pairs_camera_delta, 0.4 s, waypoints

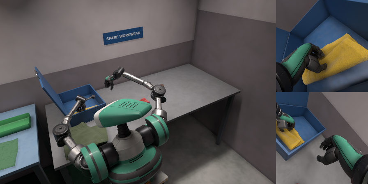R -241 -37 1527, -7 79 61, -78 -42 46, 30, tips 15 24 125, 21 69 125, 4 69 125, -13 70 122, -27 72 109. L -465 170 1546, 4 84 54, 54 43 -72, 28, tips 15 -25 124, 21 -69 126, 4 -68 125, -13 -69 121, -28 -71 109. Base. Camera 1003, -4 -84 -55

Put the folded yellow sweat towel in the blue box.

R: position x=+0 y=+0 z=+0 grip=-1 thumb thumb_x=+0 thumb_y=+0 thumb_z=+0 index index_x=+0 index_y=-1 index_z=+0 middle middle_x=+0 middle_y=+0 middle_z=+0 ring ring_x=+0 ring_y=+0 ring_z=+0 little little_x=+0 little_y=+0 little_z=+0 | L: position x=+1 y=+2 z=+1 grip=-9 thumb thumb_x=+0 thumb_y=-4 thumb_z=+0 index index_x=+0 index_y=+6 index_z=+0 middle middle_x=+0 middle_y=+5 middle_z=+0 ring ring_x=+0 ring_y=+4 ring_z=+0 little little_x=+0 little_y=+6 little_z=+0 | base forward=+0 left=+0 turn_left=+0.0
